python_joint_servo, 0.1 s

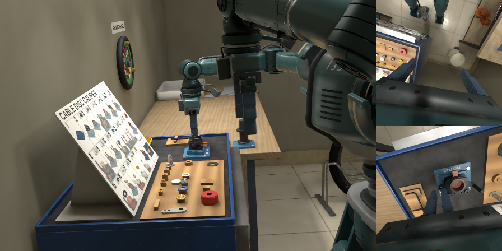R joints 83 79 -83 97 88 -90 22, 419 -456 64, 0 0 -100, 7 100 0, 13. L joints 132 51 -98 120 -55 98 -110, 326 183 263, 0 0 -100, 0 100 0, 110. Torso joints 464. Base. Camera 419 953 466, 1 -97 -26, -100 1 -8
right.servo_j([1.447, 1.382, -1.450, 1.700, 1.543, -1.574, 0.391])
right.gripper.move(0.013)
left.servo_j([2.296, 0.883, -1.706, 2.097, -0.960, 1.711, -1.914])
left.gripper.move(0.110)
torso.move(0.464)
base.move(0.000, 0.000, 0.000)

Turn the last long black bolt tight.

right.servo_j([1.446, 1.329, -1.445, 1.632, 1.537, -1.579, 0.374])
left.servo_j([2.295, 0.882, -1.707, 2.096, -0.961, 1.711, -1.916])
